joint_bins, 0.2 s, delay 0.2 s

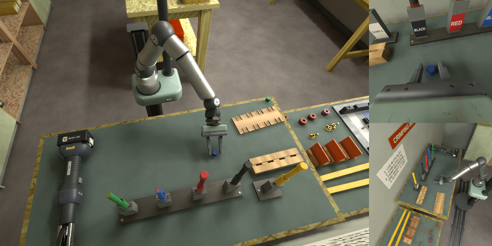R joints -31 27 3 104 -93 35 117, 646 257 1123, 84 -11 -53, -13 -99 0, 39. Torso joints 578. Base. Camera 958 38 1938, -51 12 -85, 21 98 1

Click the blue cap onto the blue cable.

128 128 128 128 128 128 128 91 128 128 128 128
